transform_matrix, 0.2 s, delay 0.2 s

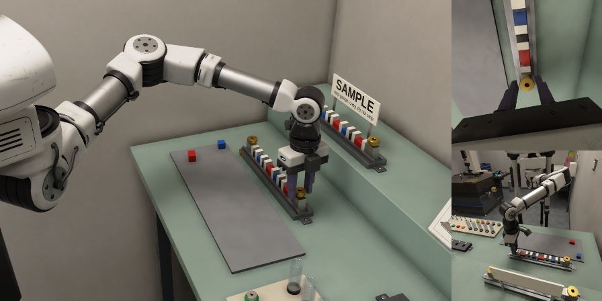R 783 -170 63, 1 -1 -100, 97 -22 1, 36. Base. Camera 5 -752 751, 58 63 -52, 74 -67 1
matrix: 0.222 0.975 0.007 0.783 0.975 -0.222 -0.008 -0.170 -0.007 0.009 -1.000 0.063; gripper: 0.036
base: 0.000 0.000 0.000

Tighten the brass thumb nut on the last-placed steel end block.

matrix: 0.221 0.975 0.007 0.783 0.975 -0.221 -0.008 -0.170 -0.007 0.009 -1.000 0.063; gripper: 0.015
